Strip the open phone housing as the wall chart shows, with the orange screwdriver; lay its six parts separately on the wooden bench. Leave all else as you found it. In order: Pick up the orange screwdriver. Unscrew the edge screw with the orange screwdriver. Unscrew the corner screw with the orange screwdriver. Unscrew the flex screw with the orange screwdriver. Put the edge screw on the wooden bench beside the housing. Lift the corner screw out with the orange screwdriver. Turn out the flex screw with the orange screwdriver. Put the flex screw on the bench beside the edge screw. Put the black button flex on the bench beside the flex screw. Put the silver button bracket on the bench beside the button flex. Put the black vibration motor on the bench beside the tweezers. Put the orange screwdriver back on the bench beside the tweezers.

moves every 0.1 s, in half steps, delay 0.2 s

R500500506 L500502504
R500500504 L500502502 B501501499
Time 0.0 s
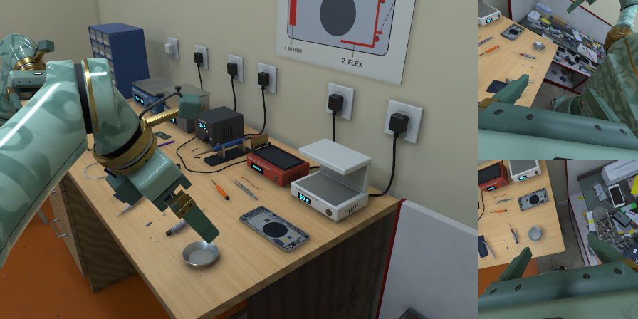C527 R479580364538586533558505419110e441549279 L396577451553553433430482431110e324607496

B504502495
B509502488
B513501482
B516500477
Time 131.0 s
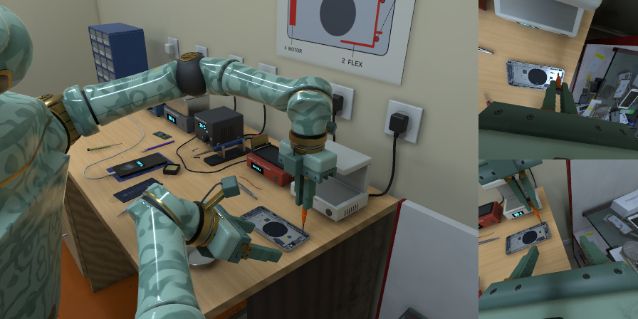C527 R507614391573556540548500412080e477586297 L529614417500600499567499426010e473558463

L498504500502388500500
L500504502500386500500
L500502502500386502500
L500502502500386502500
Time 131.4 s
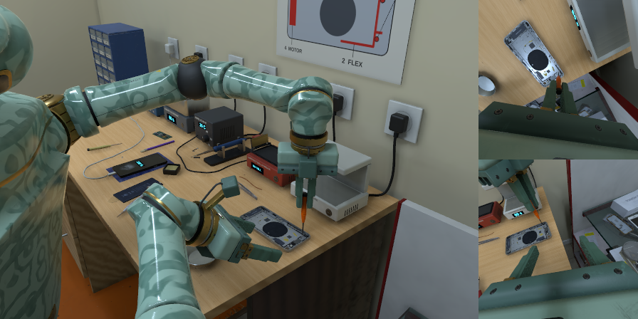C527 R507614391573556540548500412080e477586297 L529614418500600500600500498010e473560463

L500502500500396500500
L498504500500414500500
L500502500500442500500
L500502500500474500500
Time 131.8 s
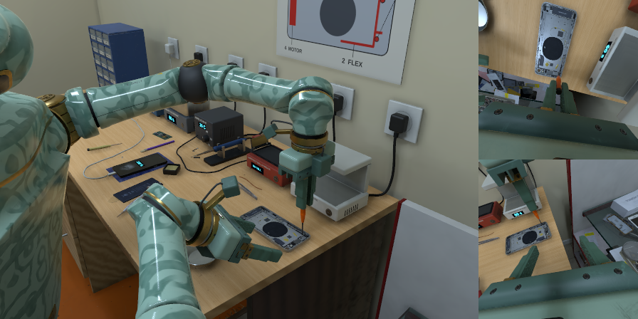C527 R507614391573556540548500412080e477586297 L529614418500600500571500570010e473562463

hold
L498502500500500500500
hold
hold
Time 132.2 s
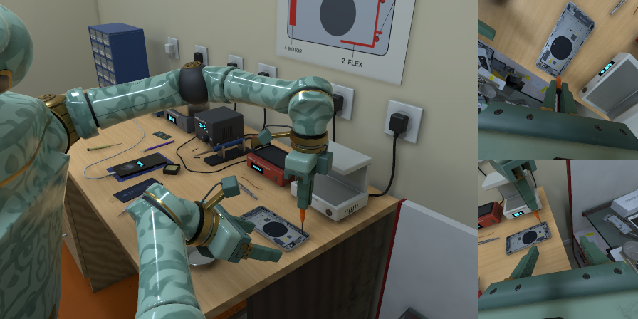C527 R507614391573556540548500412080e477586297 L529614418500600500550500587010e473563463

hold
L500502500
hold
hold
L500498500500500500500
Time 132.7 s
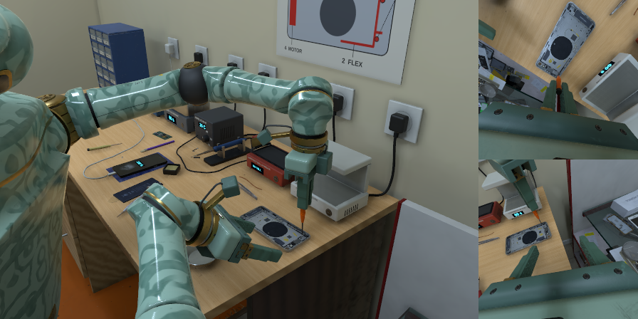C527 R507614391573556540548500412080e477586297 L529614418500600500550500587010e473563463

L500496500500508500500
L498496500500548500500
L498496500500588500500
L498498500500608500500
L500498498500612500500
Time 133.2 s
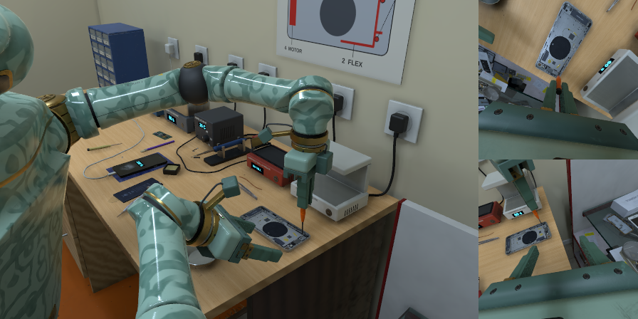C527 R507614391573556540548500412080e477586297 L529614418500600500561500579010e473562463

L500500498500614500500
L498500500500612500500
L498500500500612500500
L500498500500612500500
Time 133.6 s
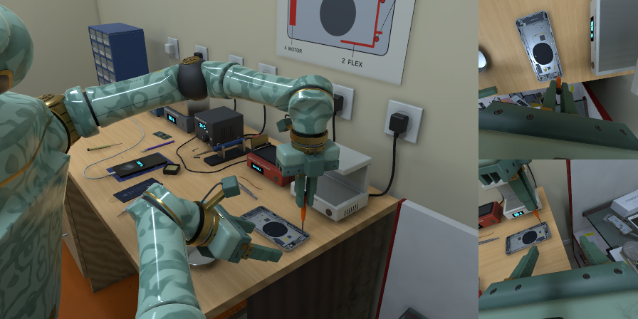C527 R507614391573556540548500412080e477586297 L529613418500600500599500512010e473560462

L500498500500614500500
L498498500500614500500
L498498500500612498500
L498498500500612500500
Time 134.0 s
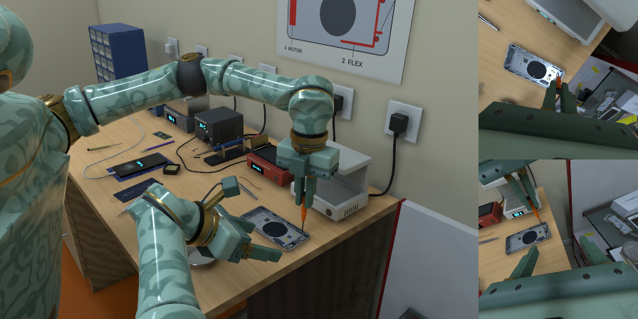C527 R507614391573556540548500412080e477586297 L529613418499600500576500435010e473558462

L500500502500612500500
L500500500500612500500
L500498500500614500500
L500498500500614500500
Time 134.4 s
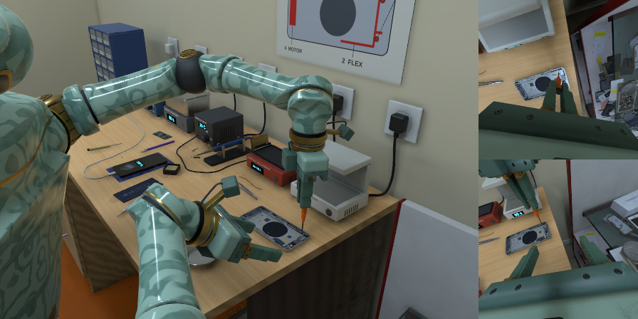C527 R507614391573556540548500412080e477586297 L529613418500600500505500400010e472556462

L500498500498612500500
L500500502500614500500
L500500502500612500500
L500500500500614500500
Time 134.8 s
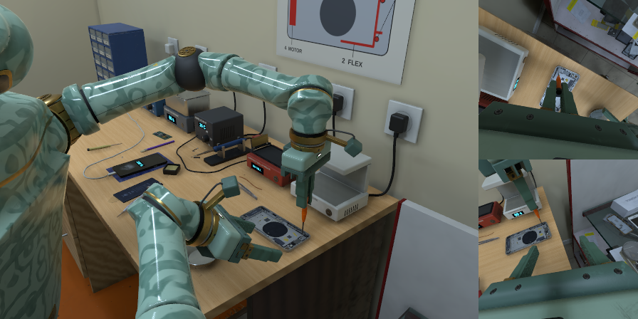C527 R507614391573556540548500412080e477586297 L529613418500600500430500428010e472554462

L500498500500614500500
L500498500500614500500
L500498500500612500500
L500500500500612500500
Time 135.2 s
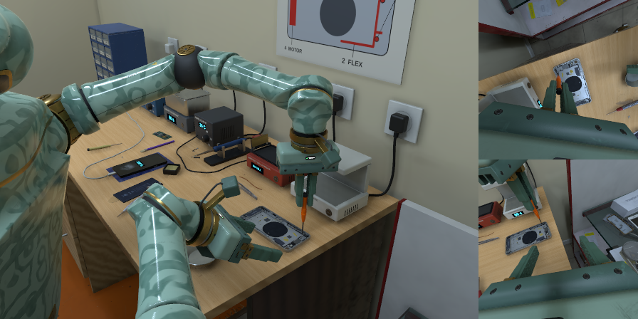C527 R507614391573556540548500412080e477586297 L529613418500600500400500502010e472553461

L500500500500614500500
L500500500500610500500
L500500498500594500500
L500498498500576500500
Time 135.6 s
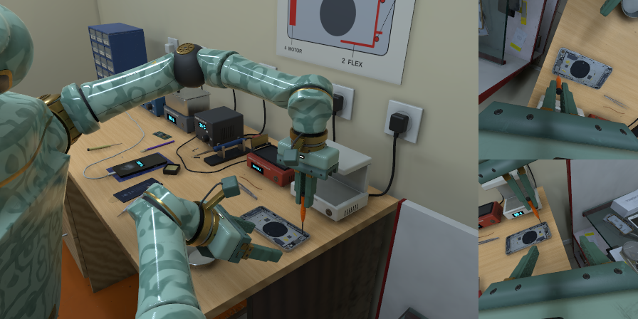C527 R507614391573556540548500412080e477586297 L529613418500600500433500574010e472552461

L500498500502542500500
L500498500502516500500
L498500500500502500500
hold
